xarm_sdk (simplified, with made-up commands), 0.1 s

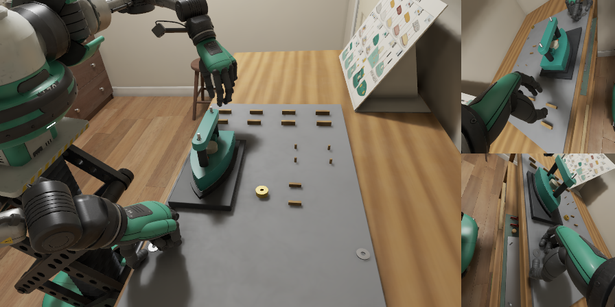R 394 -206 4, 0 0 -100, 49 87 1, 17, tips 17 24 106, 17 69 107, 6 44 74, -10 40 66, -22 39 60. L 424 198 92, 0 0 -100, -68 73 0, 37, tips 15 -21 125, 23 -73 125, 6 -73 125, -10 -40 66, -22 -39 59. Base. Camera 615 -492 442, -19 78 -60, 98 18 -9
right.set_servo_cartesian([393.9, -205.8, 4.4, 179.7, 0.1, 150.4])
right.set_gripper_position(153)
right.move_thumb(16.8, 24.0, 106.4)
right.move_index(17.1, 69.0, 107.2)
right.move_middle(6.2, 43.6, 74.4)
right.move_ring(-9.9, 40.1, 66.2)
right.move_little(-21.7, 39.2, 59.9)
left.set_servo_cartesian([424.1, 198.1, 91.6, -179.9, -0.1, -137.0])
left.set_gripper_position(329)
left.move_thumb(15.3, -20.6, 124.7)
left.move_index(23.4, -72.8, 125.3)
left.move_middle(5.8, -72.8, 125.3)
left.move_ring(-10.1, -40.4, 65.9)
left.move_little(-21.6, -39.5, 59.4)
base.move(0.0, 0.0, 0.0)

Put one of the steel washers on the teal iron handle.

right.set_servo_cartesian([393.5, -206.0, 2.1, 179.8, 0.0, 150.5])
right.set_gripper_position(94)
right.move_thumb(17.8, 28.9, 106.4)
right.move_index(18.1, 65.1, 108.2)
right.move_middle(6.2, 43.6, 74.1)
right.move_ring(-10.0, 40.1, 66.4)
right.move_little(-21.5, 39.3, 60.1)
left.set_servo_cartesian([424.4, 197.9, 91.7, -179.9, -0.1, -137.0])
left.move_thumb(15.5, -20.7, 124.7)
left.move_middle(5.8, -73.1, 125.2)
left.move_ring(-10.1, -40.4, 66.0)
left.move_little(-21.6, -39.6, 59.2)
base.move(0.1, -0.1, 0.0)
